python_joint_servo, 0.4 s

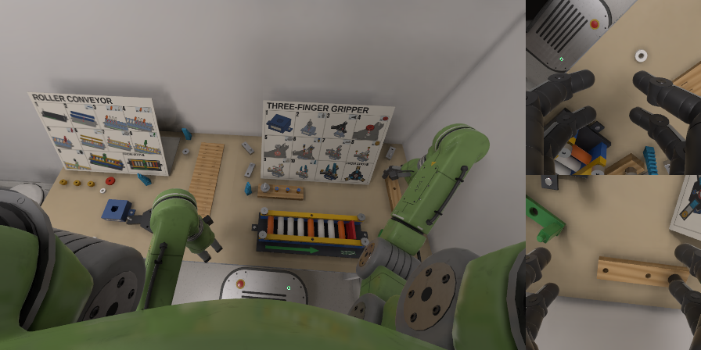R joints 30 -13 55 75 110 159 70, 416 -395 144, 0 0 -100, 98 17 0, 105, tips 18 -61 147, 18 60 147, -18 61 147, -18 -61 147. L joints -8 -66 52 125 57 -144 -69, 218 178 141, 0 0 -100, 70 72 0, 31, tips 18 24 146, 18 -24 146, -18 -23 146, -18 23 146. Torso joints 749. Base. Camera 95 4 797, 47 4 -88, 8 -100 0
right.servo_j([0.532, -0.230, 0.962, 1.305, 1.923, 2.777, 1.216])
right.gripper.move(0.105)
right.move_thumb(0.018, -0.061, 0.147)
right.move_index(0.018, 0.060, 0.147)
right.move_middle(-0.018, 0.061, 0.147)
right.move_ring(-0.018, -0.061, 0.147)
left.servo_j([-0.146, -1.160, 0.913, 2.185, 0.989, -2.510, -1.204])
left.gripper.move(0.031)
left.move_thumb(0.018, 0.024, 0.146)
left.move_index(0.018, -0.024, 0.146)
left.move_middle(-0.018, -0.023, 0.146)
left.move_ring(-0.018, 0.023, 0.146)
torso.move(0.749)
base.move(0.000, 0.000, 0.000)

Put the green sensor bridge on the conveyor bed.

right.servo_j([0.619, -0.119, 0.726, 1.442, 1.889, 2.809, 1.673])
right.gripper.move(0.106)
right.move_index(0.018, 0.061, 0.147)
left.move_thumb(0.019, 0.023, 0.146)
left.move_ring(-0.018, 0.024, 0.146)
